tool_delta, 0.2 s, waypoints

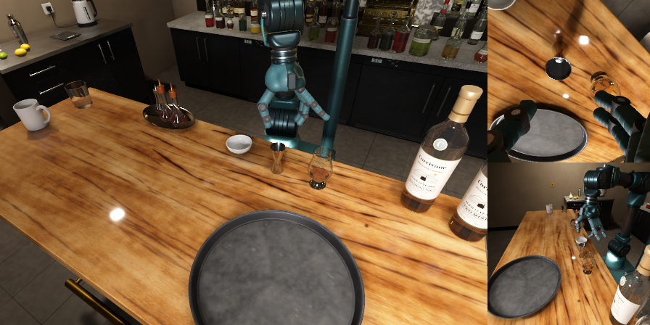R 88 409 640, 4 98 -18, 99 -1 16, 64, tips 0 -46 144, 35 98 133, 12 36 147, -12 36 147, -35 98 133. Camera 1635, -3 65 76, 100 5 0

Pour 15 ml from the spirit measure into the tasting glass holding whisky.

R519486525498494485491t500504500i500504496m500495500r500495500l500504496
